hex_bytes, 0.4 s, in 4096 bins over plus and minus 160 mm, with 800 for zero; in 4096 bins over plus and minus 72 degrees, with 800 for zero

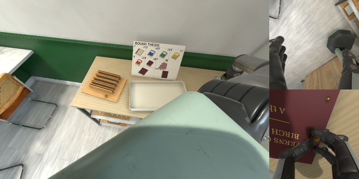R 637 720 443, 0 100 1, -72 -1 70, 10, tips 0 -7 140, 23 4 142, 0 21 148, -23 3 142. L -669 420 -85, 0 100 0, 85 0 52, 126, tips 0 76 145, 23 -74 147, 0 -74 147, -23 -74 147. Base. Head -32 58. Camera 1552, 0 85 52, 100 0 0

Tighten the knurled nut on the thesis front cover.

80C7F88048028018A9FFF80080E7F480080080080081880D800800800800800800800800800000800800800800800800800800800800800800800800800800800
